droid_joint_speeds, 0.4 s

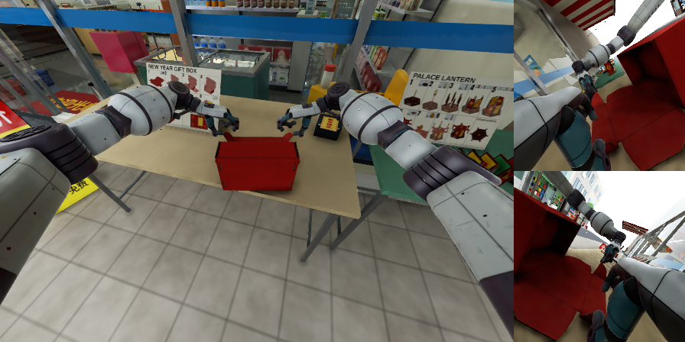R joints 97 31 -60 53 121 -75 -79, 890 -143 873, 1 36 -93, 2 93 36, 27, tips 24 26 131, 25 92 135, 8 54 93. L joints 106 32 -82 52 139 -70 -85, 890 132 873, -1 -36 -93, 1 93 -36, 27, tips 23 -27 130, 25 -93 135, 9 -54 93. Torso joints 395. Base. Head 0 48. Camera 225 0 1345, 67 0 -74, 0 -100 0

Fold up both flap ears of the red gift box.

[0.01, -0.08, -0.09, 0.09, 0.00, 0.16, 0.10, 0.88, 0.002, 0.029, -0.008, 0.002, -0.027, -0.008, 0.000, -0.003, -0.010, -0.01, -0.09, -0.01, 0.09, -0.05, 0.15, 0.10, 0.87, 0.003, -0.027, -0.008, 0.003, 0.028, -0.008, 0.000, 0.003, -0.010, 0.001, 0.000, 0.000, 0.000, 0.00, 0.00]
